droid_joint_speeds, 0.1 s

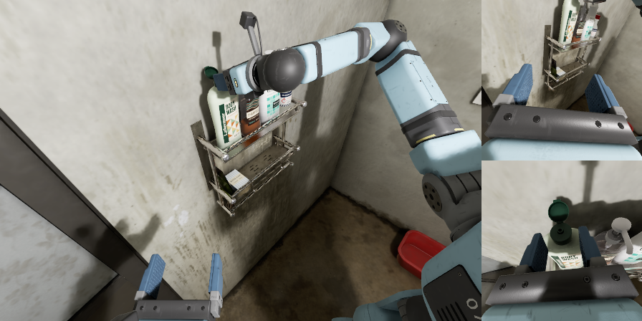R joints -18 119 42 117 52 -89 -95, 549 -503 1647, 67 -67 -32, -70 -71 0, 50. L joints 96 24 -89 93 -3 20 -81, 600 -106 1527, 1 -100 0, -100 -1 0, 82. Torso joints 546. Camera 486 16 1867, 8 -72 -69, -100 -3 -8

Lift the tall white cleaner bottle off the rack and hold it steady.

[0.33, -0.22, -0.03, 0.31, 0.08, -0.24, -0.11, 0.37, 0.00, -0.02, -0.01, -0.01, 0.00, 0.00, 0.00, 0.12, 0.001]
